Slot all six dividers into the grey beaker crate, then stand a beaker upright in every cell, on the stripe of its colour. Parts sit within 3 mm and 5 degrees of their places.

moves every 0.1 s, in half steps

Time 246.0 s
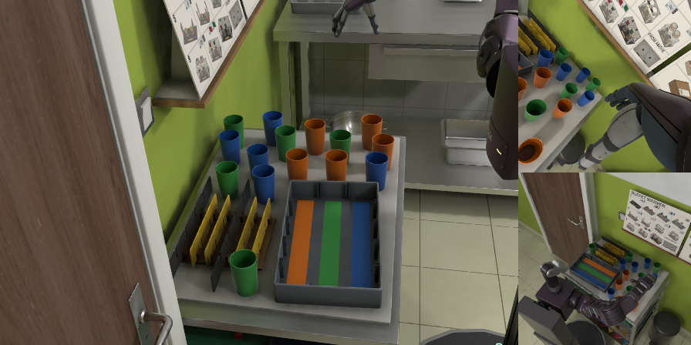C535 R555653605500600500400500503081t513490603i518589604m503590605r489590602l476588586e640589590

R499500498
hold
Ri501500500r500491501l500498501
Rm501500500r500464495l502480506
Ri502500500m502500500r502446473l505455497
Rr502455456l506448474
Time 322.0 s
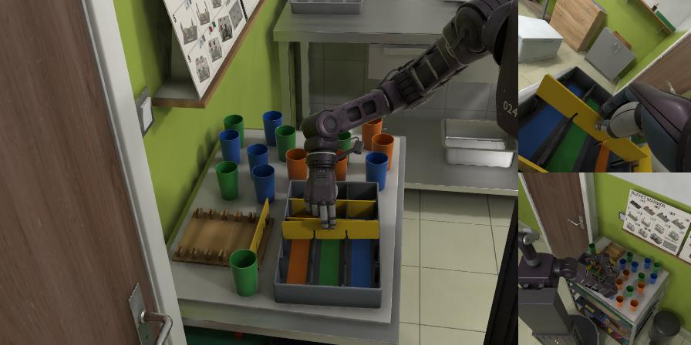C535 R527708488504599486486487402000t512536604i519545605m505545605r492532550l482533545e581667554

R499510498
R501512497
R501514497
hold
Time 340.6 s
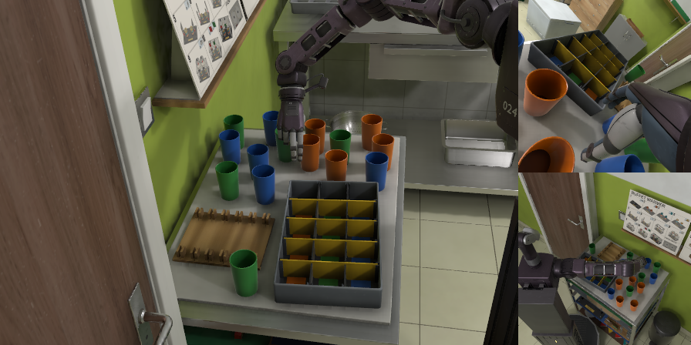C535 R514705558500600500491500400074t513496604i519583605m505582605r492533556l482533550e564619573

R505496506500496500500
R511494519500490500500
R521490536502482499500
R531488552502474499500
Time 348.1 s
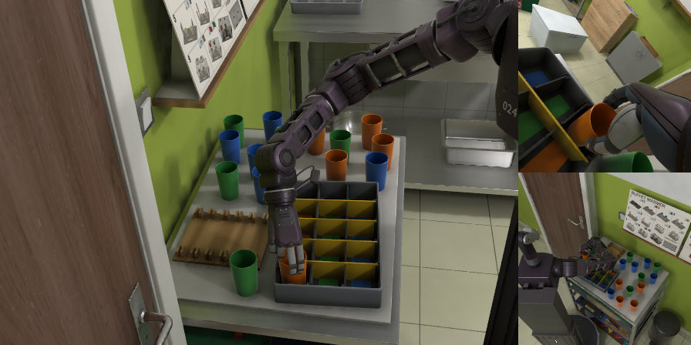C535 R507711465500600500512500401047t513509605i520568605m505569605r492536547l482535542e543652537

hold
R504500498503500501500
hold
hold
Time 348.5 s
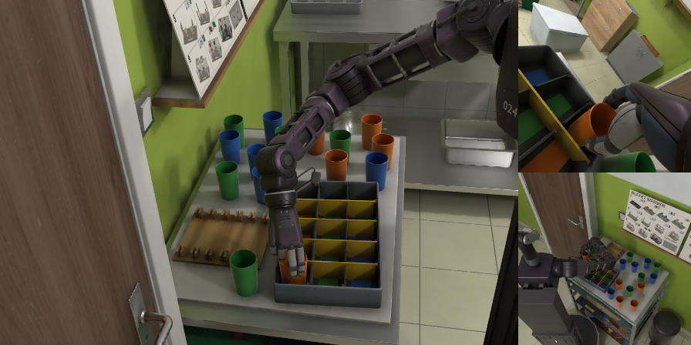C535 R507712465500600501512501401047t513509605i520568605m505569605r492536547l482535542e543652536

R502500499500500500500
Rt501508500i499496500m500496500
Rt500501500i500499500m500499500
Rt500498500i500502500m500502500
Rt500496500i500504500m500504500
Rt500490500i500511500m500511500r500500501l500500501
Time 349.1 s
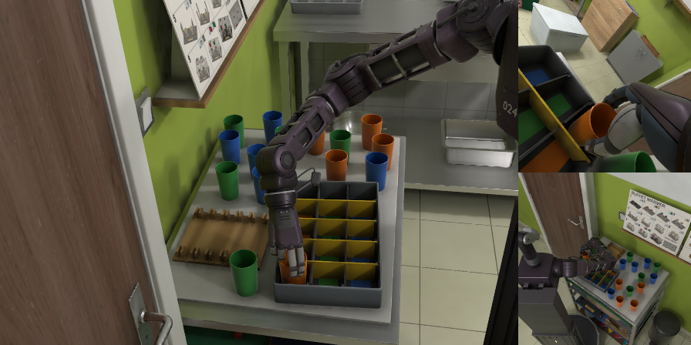C535 R507712465500600501512501401054t513506605i520571605m505572605r492536547l482535542e543652536

Rt500488500i500513500m500512500r500497503l500499502
Rt500492500i500509500m500509500r500499505l500498505
Rr500499503l500499503
R496496500r500500502
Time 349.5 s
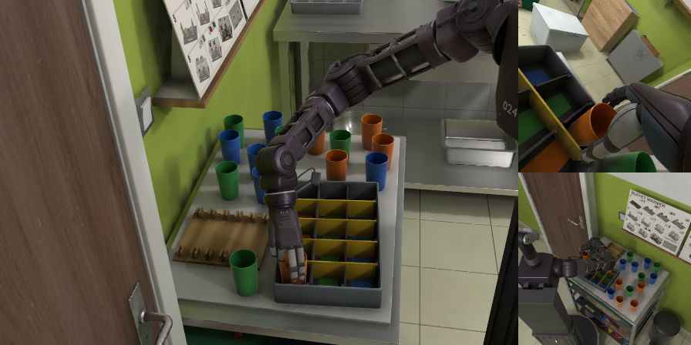C535 R507712465500600501512501401074t513496605i520582605m506583605r492534551l481533546e543652536

R482494500500498500500r500501503l501500501
R459488502
R434482505500496500500l500500501
R417478506500494500500r500500502l500500501
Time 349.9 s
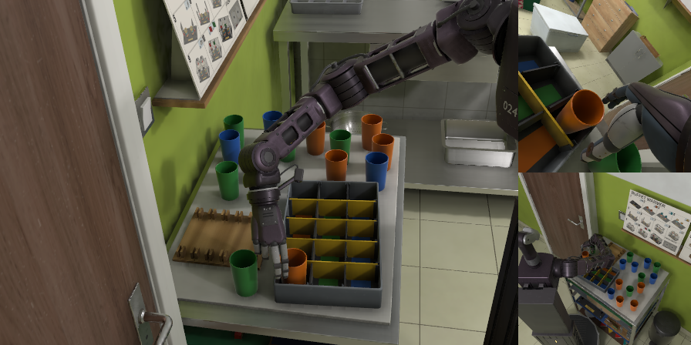C535 R497709466500600501514501401074t513496605i520582605m506583605r492535554l482533547e540651532

R410476507500494500500l500500501
R423478505501494502500l500500501
R447482505501496502500r500499501l500500501
R470488503l500500501
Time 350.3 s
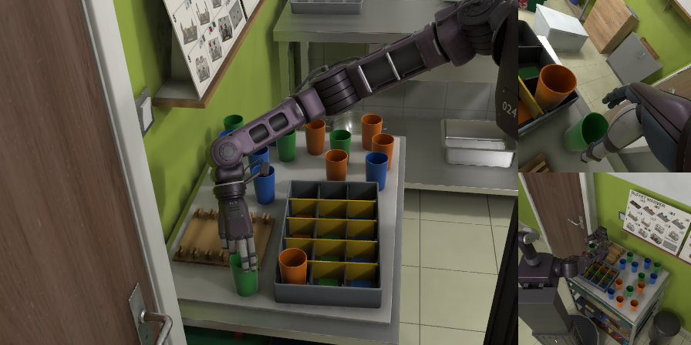C535 R483706467500600500518500402074t513496605i520582605m506583605r492534556l482533549e534647519

hold
R500498500l501500501
hold
hold
R503518501t500504500i500495500m500495500
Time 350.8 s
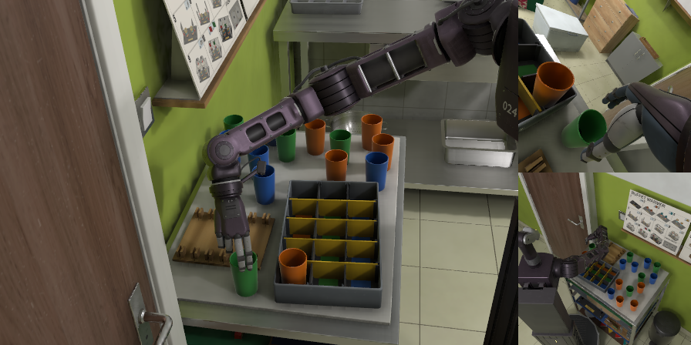C535 R482705467500600500518500402074t513496605i520582605m506583605r492534556l482533550e533646517

R504536503
R504538503t500504500i500495500
R502526499t500503500i500495500m500495500
R502514499t500504500i500495500m500495500
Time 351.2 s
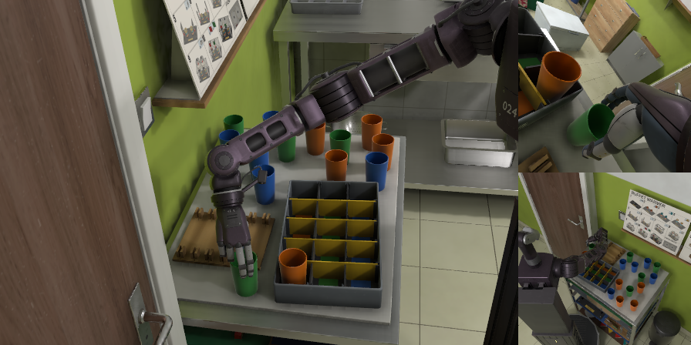C535 R482712468500600500518500402064t513500605i520576605m505577605r492534556l482533550e534648513

Ri500495500m500495500
Rt500503500i500495500m500495500
Rt500503500i500495500m500495500
Rt500503500i500495500m500495500
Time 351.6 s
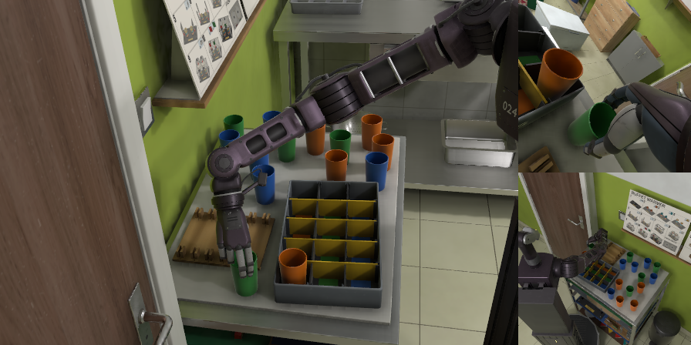C535 R482713468500600500517500402055t513504605i520571605m505572605r492534556l482533550e534648513

R504498498t500503500i500495500m500495500
Rt500504500i500497500
Rm500498500r500500499
Rt500510500i499496500m500496499r500500498l500500499
Rt500516499i499493499m500494498r500500497l500500498
R502492499
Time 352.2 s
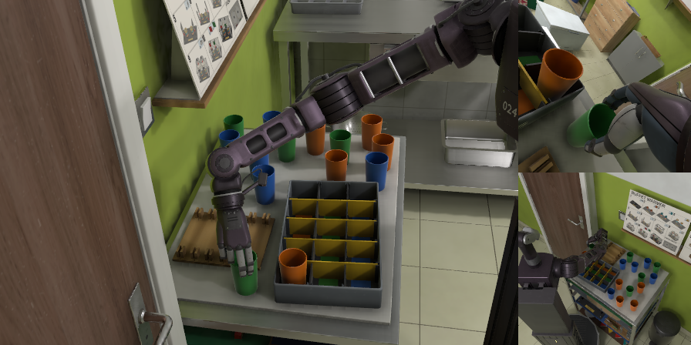C535 R482713468500600500517501402048t513507605i520567606m505567605r492534554l482533549e534648513

R502476499t501516498i499491499m500492498r500500497l501500498
R502452499l501500498
R504418498r500500498
R513396499r500500498l500500498e492464559
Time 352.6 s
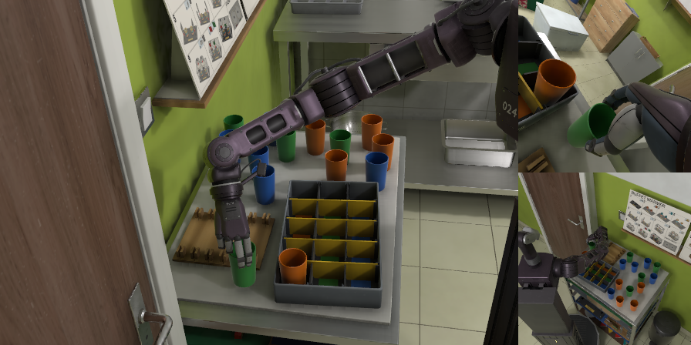C535 R482704468499600501517501402047t513507604i520567605m505567605r492533552l483533546e533646518

R531392496e499462569
R558410493499502498500r500500498l500500498
R589440487499504498500
R610468486499504498500
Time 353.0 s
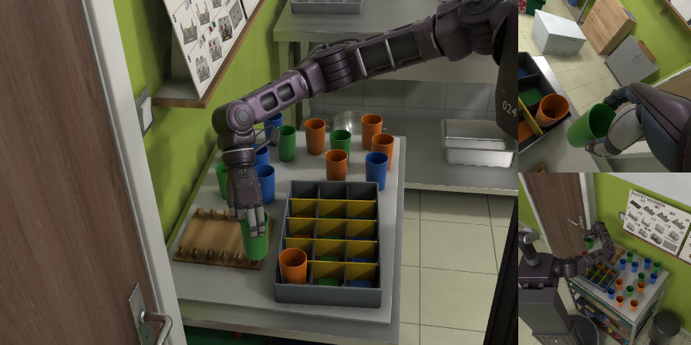C535 R492686466499600501516501401047t513507604i520566605m505567605r492533549l482533544e535640533

R621484485499504498500r500501498l500501499
R623490484499504498500
R620492483499504498500
R601500486499504498500
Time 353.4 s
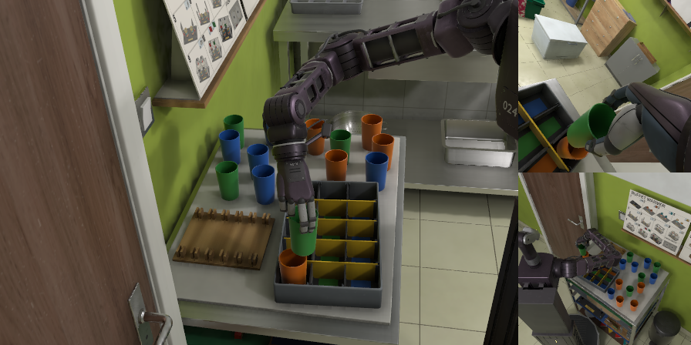C535 R513684464499600501513501401047t513507604i520566605m505567605r492534548l482534543e541641544

R564514490
R528524494r499501499l500501499
R507518497
hold
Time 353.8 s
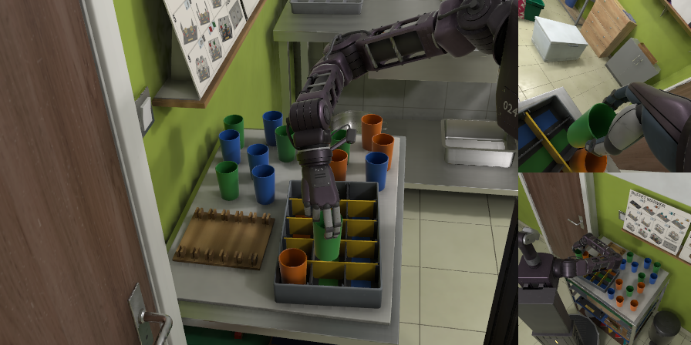C535 R524687463500600500512500401047t513507604i520566605m505567605r491535547l482535543e543642546

hold
R504498498
R504500498
R504512498
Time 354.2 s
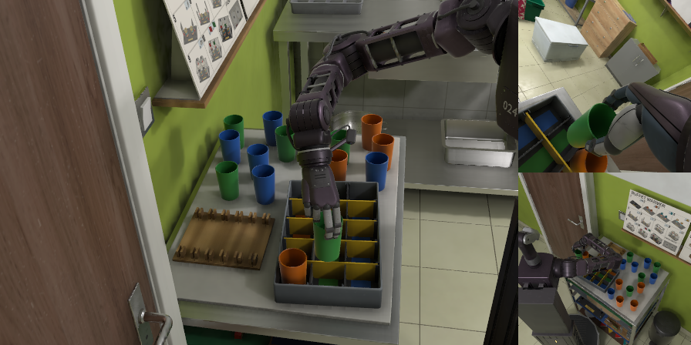C535 R524687463500600500512500401047t513507604i520566605m505567605r491535547l482535543e543642546

R502528499
R503556496
R502580495499502503500
R503590496
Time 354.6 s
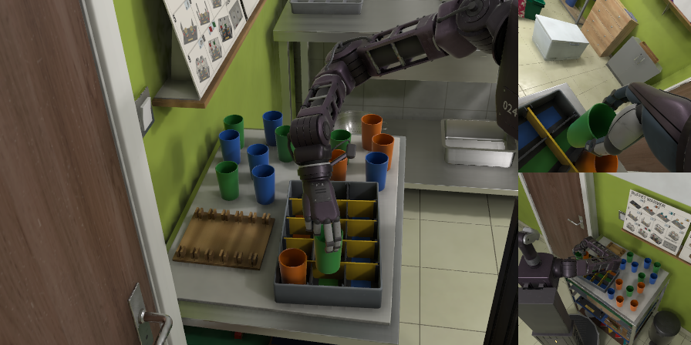C535 R524697462500600500512500401047t513507604i520566605m505567605r491535547l482535542e545647545

R502584499e510528489
R502562499
R502540499
R502518499
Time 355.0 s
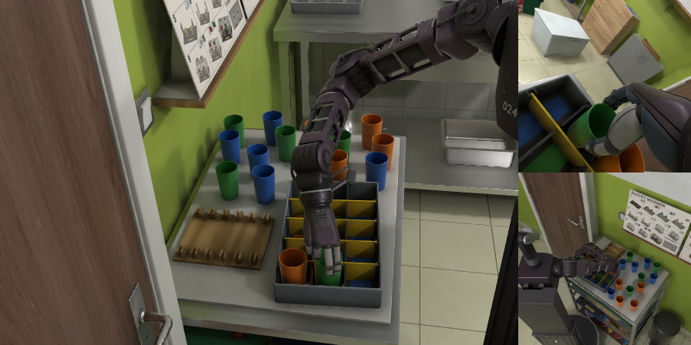C535 R524711462500600500511500401047t513507604i520566605m505567605r491535547l482535542e547651543

R502506499
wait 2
Rt501509500i500495500m500495500r500501500
Rt500502500i500499500m500499500r500501500
Rt500498500i500502500m500502500r500499500
Rt500496500i500504500m500504500r500499500
Rt500493500i500510500m500509500r500499501l500499501
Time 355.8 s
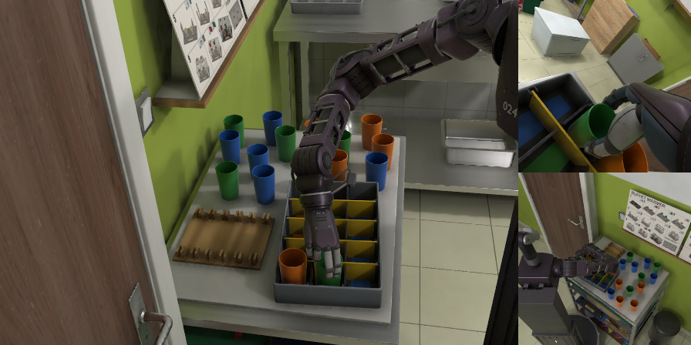C535 R524712462499600500511500401052t513505604i520569606m505569605r491535547l482535542e547652543

Rt500488500i500515500m500514500r500498502
Rt500493500i500511500m500511500r500499505l500498504
hold
R502496499t500501500r500500503l501499505
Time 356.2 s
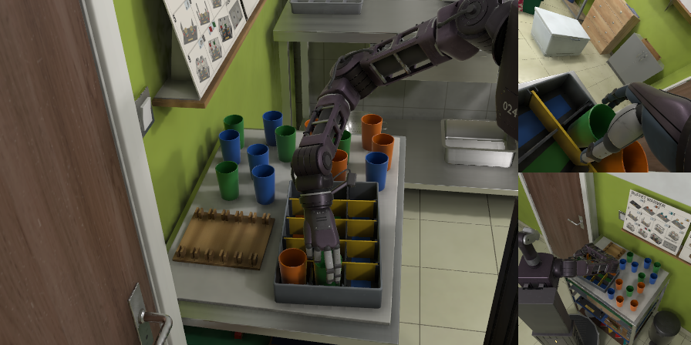C535 R524712462499600500511500401074t513495605i520582606m505582605r492533551l482533546e547652543

R502488499t500501500r500501504
R502472499l501500503
R502454499
R502448499
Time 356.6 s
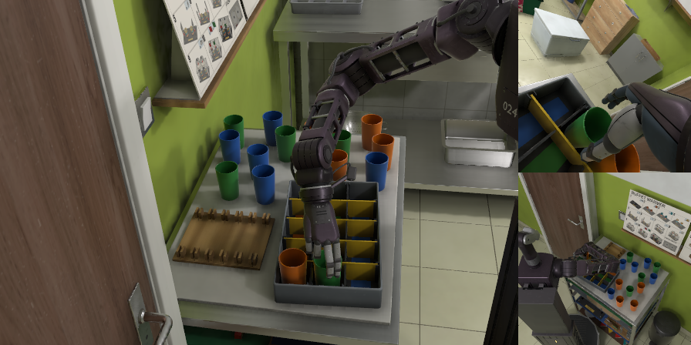C535 R524707462499600500511500401073t513496605i520582606m505582605r492534555l482533549e546650544

R501456497r500500501
R501472497
R504486498
hold
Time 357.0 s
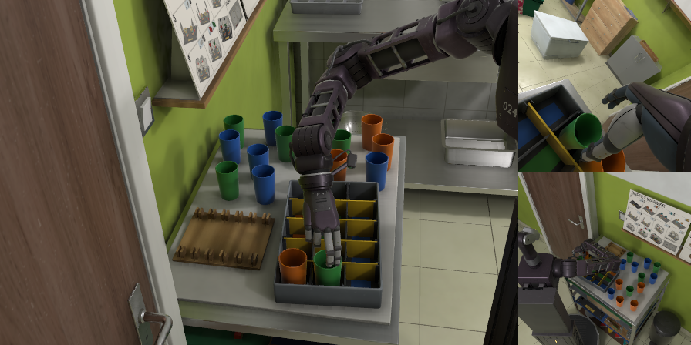C535 R524700462499600500511500401073t513496605i520582606m505582605r492534555l482533550e545647545

hold
hold
R501500497 B499499500
B495493500
B488485500
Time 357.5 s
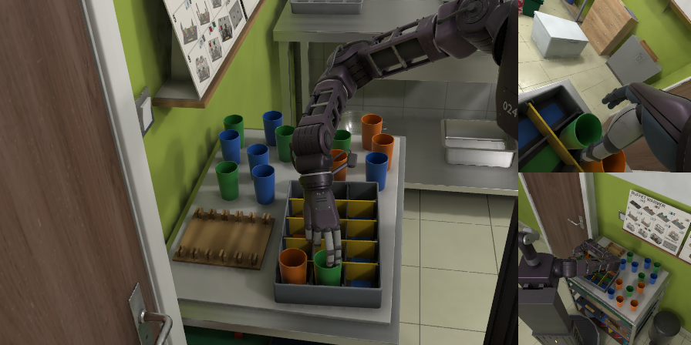C535 R524700463499600500511500401073t513496605i520582606m505582605r492534555l482533550e545647546

B480475501
B473467501
B468460501
B464454501
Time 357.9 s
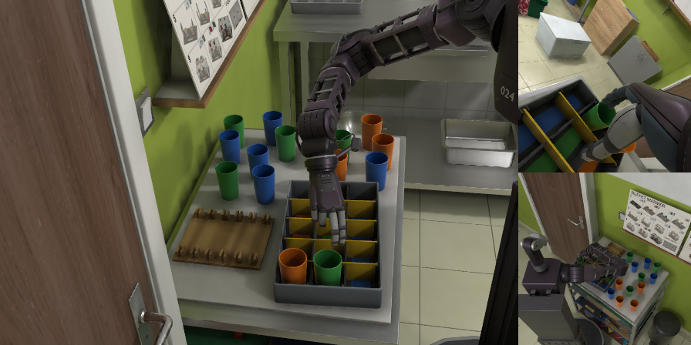C535 R529700479499600500511500401073t513496605i520582606m505582605r492534555l482533550e549647563

B461450501
B459448501
B458447502
B458448502
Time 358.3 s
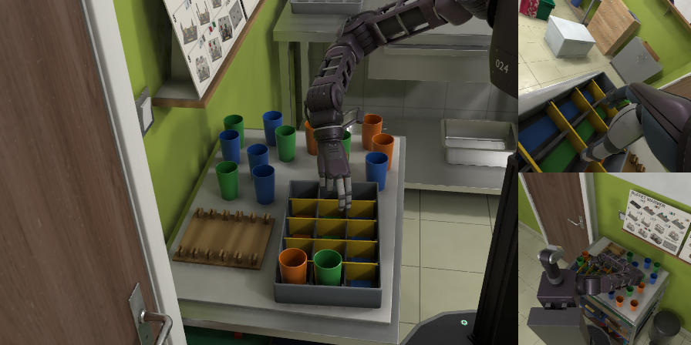C535 R535700506499600500512500401073t513496605i520582606m505582605r492534555l482533550e555647589

B461451501
B465455501
B469461501
B474468501
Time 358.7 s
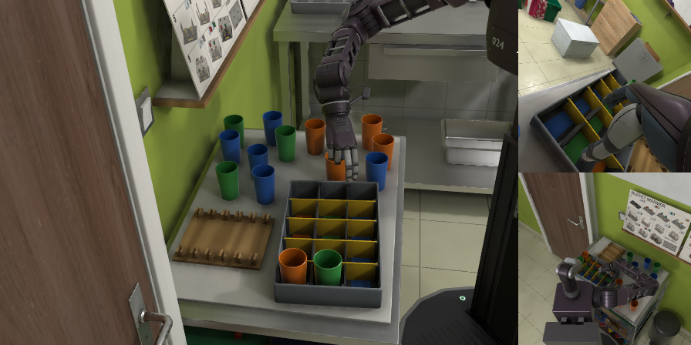C535 R541700530499600500512500401073t513496605i520582606m505582605r492534555l482533550e561647613

B481476500
B488484500
hold
hold
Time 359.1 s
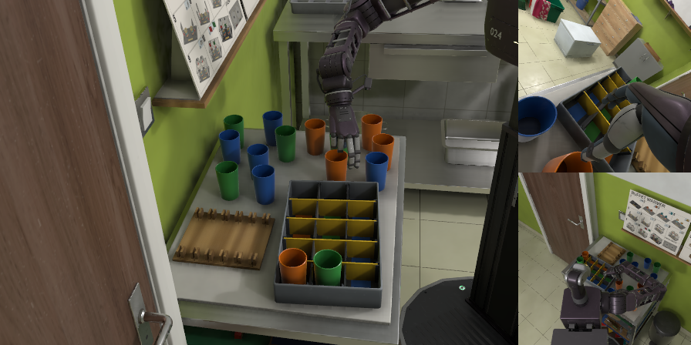C535 R543700540499600500512500401073t513496605i520582606m505582605r492534555l482533550e563647622

hold
R498502505500506500500 B499499500
R495506522500512500500
R489510538500522500500
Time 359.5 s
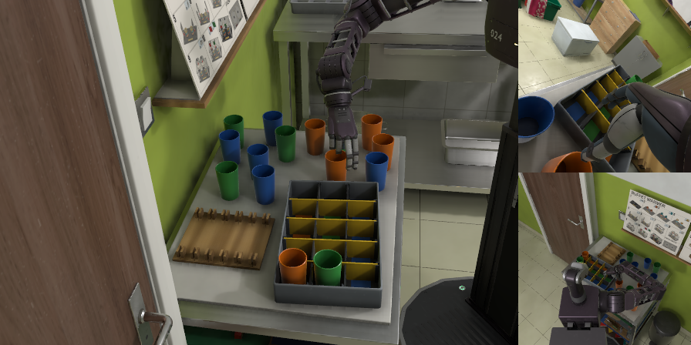C535 R543700539499600500510500400073t513496605i520582606m505582605r492534555l482533550e564647624

R484514547500530500500
R483518548500534500500
R484518545502534499500
R487514537502528499500
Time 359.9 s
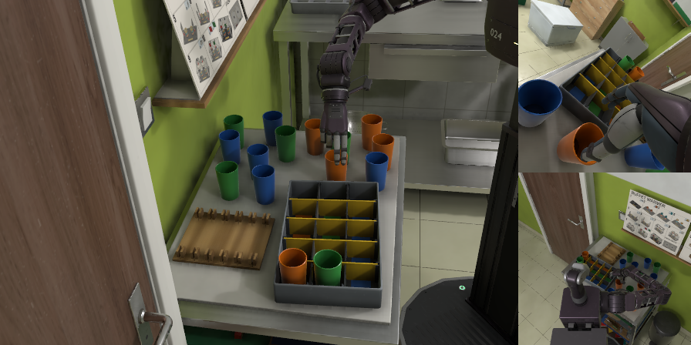C535 R539704550500600500486500401073t513496605i520582606m505582605r492534555l482533550e568644631

R490508527500518500500
R497504512
R500502504500504500500
R501500497
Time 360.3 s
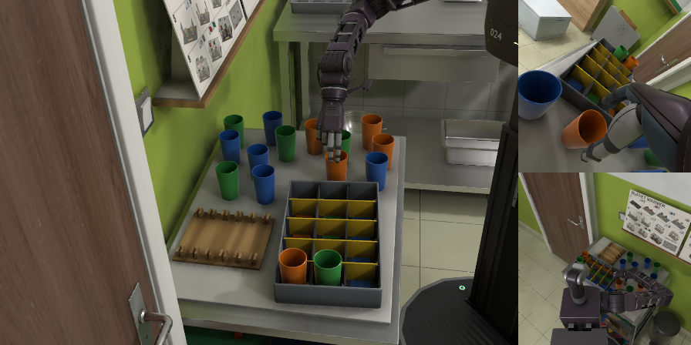C535 R538705554500600500478500402073t513496605i520582606m505582605r492534555l482533550e570643633

hold
hold
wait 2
R500500496
hold
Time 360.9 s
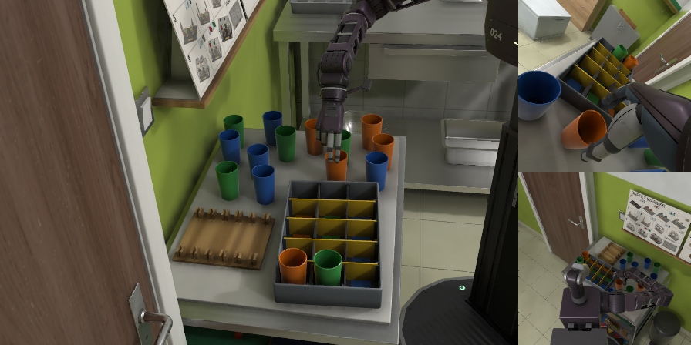C535 R537705553500600500478500403073t513496605i520582606m505582605r492534555l482533550e570644633

hold
hold
R505516502t500504500i500497500m500495500
R507532506
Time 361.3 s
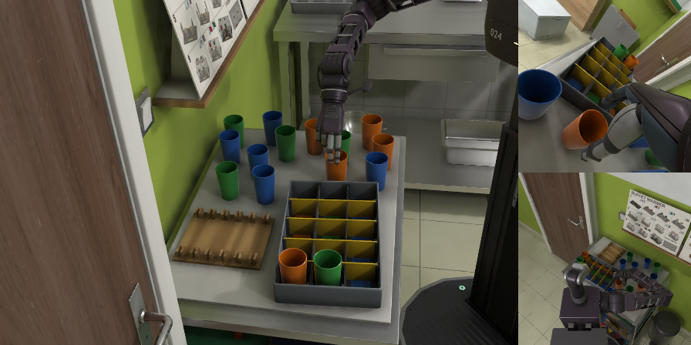C535 R538707554500600500478500403069t513498605i520580606m505580605r492534555l482533550e570644633

R507536506t500504500i500497500
R504528503t500504500i500497500m500495500
R502516499501498502500t500504500m500495500
Rt500504500i500497500m500495500
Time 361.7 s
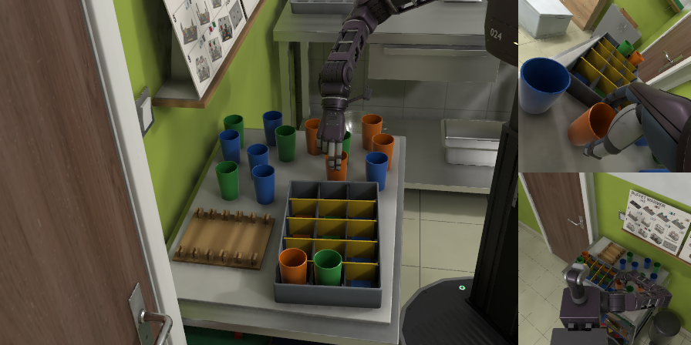C535 R538712554500600500478500402060t513503605i520577606m505574605r492534555l482533550e571646632

Rt500504500i500497500m500495500
Rt500504500m500495500
Rt500504500i500497500m500495500
Rt500504500i500497500m500495500
Rt499500500i500502500m500499500
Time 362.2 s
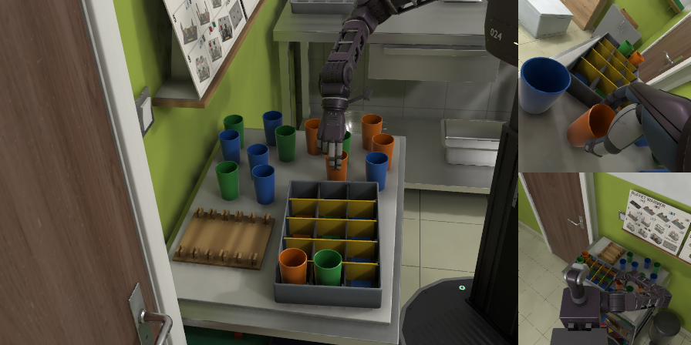C535 R538712554500600500479500402052t513506605i520573606m505569606r492534555l482533550e571646632

Rt500506500i499500500m500497499r500500499
Rt500512499i499497500m500494498r500500497l500500498
Rt501516499i499494500m500492498
R502490499t501514499
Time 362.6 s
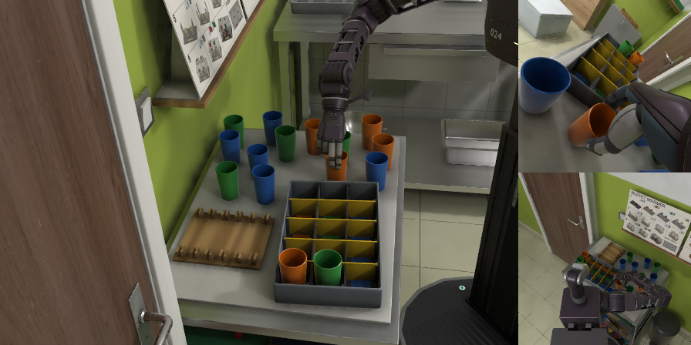C535 R538712554500600500478500402049t513509605i519571606m505570605r492534553l482533548e571646632

R502472499t500515498i500494499m500488498r500500498l501500498
R499444494500502500500m500487498r500500498
R497414488500504500500r500500498l501500498
R487412464500512500500i500496500m500488498r500500498l500500498
